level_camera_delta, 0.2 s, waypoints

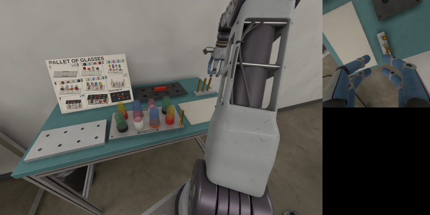R 320 295 692, 0 100 0, 5 0 100, 25, tips 18 -21 146, 18 20 146, -18 21 147, -18 -20 147. Base. Camera 467, 0 64 77, 100 0 0

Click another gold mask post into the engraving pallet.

R528508540501500500501i500500500m500500500r500500500
